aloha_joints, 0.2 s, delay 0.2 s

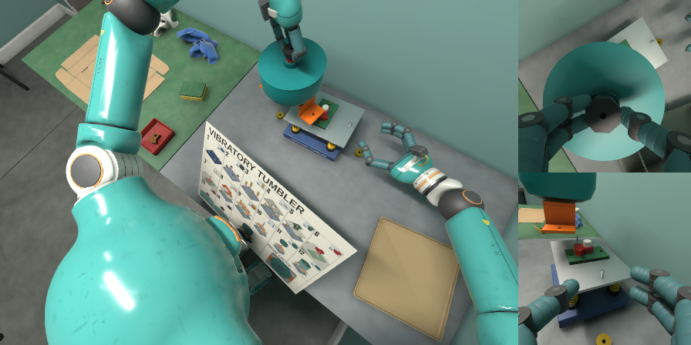R joints 105 66 -97 84 15 39 151, 612 -58 157, 18 95 -26, 98 -14 16, 53, tips 0 -36 145, 12 35 147, -12 34 146. L joints 125 66 -64 87 -77 105 -56, 540 184 330, 16 -5 -99, -34 -94 0, 26, tips 0 21 144, 12 -21 146, -12 -22 146. Torso joints 409. Base. Camera 239 -116 728, 14 31 -94, 75 -65 -10
[2.188, 1.146, -1.115, 1.526, -1.336, 1.838, -0.971, 0.20, 0.000, 0.021, 0.144, 0.012, -0.021, 0.146, -0.012, -0.022, 0.146, 1.834, 1.144, -1.699, 1.459, 0.256, 0.684, 2.633, 0.42, 0.000, -0.036, 0.145, 0.012, 0.035, 0.147, -0.012, 0.034, 0.146, 0.409, 0.000, 0.000, 0.000]

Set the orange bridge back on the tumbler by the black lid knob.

[2.282, 0.913, -1.237, 1.265, -1.390, 1.797, -0.840, 0.09, 0.000, -0.019, 0.119, 0.012, 0.014, 0.129, -0.012, 0.012, 0.130, 1.833, 1.144, -1.699, 1.460, 0.257, 0.683, 2.631, 0.42, 0.000, -0.036, 0.145, 0.012, 0.035, 0.147, -0.012, 0.034, 0.146, 0.409, 0.000, 0.000, 0.000]
